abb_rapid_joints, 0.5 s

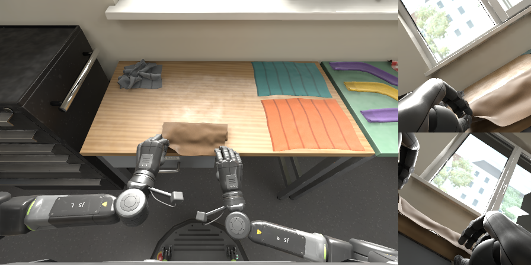R joints 11 33 -73 109 -88 -68 110, 379 -66 780, 87 15 -47, 48 0 88, 18, tips 15 31 124, 21 63 125, 4 64 125, -12 62 122, -28 64 109. L joints 36 48 -90 131 -48 -78 100, 390 114 820, 67 -14 -73, -74 0 -67, 0, tips 15 -45 122, 21 -55 125, 5 -55 124, -13 -52 122, -27 -53 109. Torso joints 260. Base. Head 0 52. Camera 98 0 1338, 56 0 -83, 0 -100 0
T_ROB_R: MoveAbsJ [10.8,33.5,-73.4,109.0,-88.2,-68.2,110.2], vmax, fine, tool0;
T_ROB_R: g_MoveTo 17.9;
T_ROB_R: Set_thumb [15.2,31.0,123.9];
T_ROB_R: Set_index [21.1,63.4,125.0];
T_ROB_R: Set_middle [3.9,64.5,125.1];
T_ROB_R: Set_ring [-12.3,61.5,121.6];
T_ROB_R: Set_little [-28.0,63.8,109.3];
T_ROB_L: MoveAbsJ [35.9,48.2,-89.6,130.9,-48.1,-78.2,100.2], vmax, fine, tool0;
T_ROB_L: g_MoveTo 0.0;
T_ROB_L: Set_thumb [15.1,-44.6,121.8];
T_ROB_L: Set_index [20.9,-55.4,125.2];
T_ROB_L: Set_middle [4.6,-55.4,123.7];
T_ROB_L: Set_ring [-12.6,-51.5,121.6];
T_ROB_L: Set_little [-27.2,-53.3,109.4];
Set_torso [260.0];
Set_base [0.0,0.0,0.0];
Set_head [0.0,51.9];

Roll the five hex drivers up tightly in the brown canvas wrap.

T_ROB_R: MoveAbsJ [11.2,34.1,-74.2,110.5,-87.5,-68.9,109.1], vmax, fine, tool0;
T_ROB_R: g_MoveTo 3.4;
T_ROB_R: Set_thumb [15.3,38.3,124.2];
T_ROB_R: Set_index [20.8,55.8,125.2];
T_ROB_R: Set_middle [4.1,55.5,125.3];
T_ROB_R: Set_ring [-12.3,53.1,121.7];
T_ROB_R: Set_little [-27.4,54.9,109.4];
T_ROB_L: Set_thumb [17.3,-56.3,116.7];
T_ROB_L: Set_index [20.1,-44.6,121.0];
T_ROB_L: Set_middle [4.3,-53.7,123.0];
T_ROB_L: Set_ring [-12.6,-52.1,121.6];
T_ROB_L: Set_little [-27.0,-53.3,109.4];
Set_base [-0.1,0.0,0.0];
Set_head [-0.1,51.9];
